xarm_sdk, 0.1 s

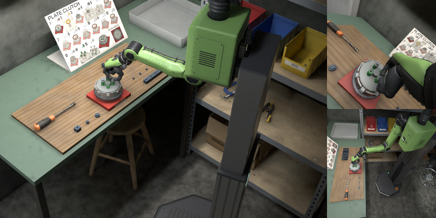R 542 -195 965, 0 0 -100, 99 -12 0, 1, tips 18 34 107, 19 55 109, 6 45 70, -10 42 62. Base. Camera -223 1238 2317, 24 -68 -69, -93 -37 4
arm.set_servo_cartesian([541.9, -195.2, 965.1, 179.9, -0.1, 83.3])
arm.set_gripper_position(6)
arm.move_thumb(17.8, 34.3, 106.6)
arm.move_index(18.6, 54.8, 108.8)
arm.move_middle(6.1, 45.0, 69.7)
arm.move_ring(-10.0, 41.6, 61.9)
base.move(0.0, 0.0, 0.0)

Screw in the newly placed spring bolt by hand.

arm.set_servo_cartesian([541.9, -195.5, 964.4, 179.9, 0.0, 83.3])
arm.set_gripper_position(41)
arm.move_thumb(17.8, 32.3, 106.1)
arm.move_index(18.1, 59.5, 108.2)
arm.move_middle(6.0, 45.0, 68.9)
arm.move_ring(-9.9, 41.6, 61.5)
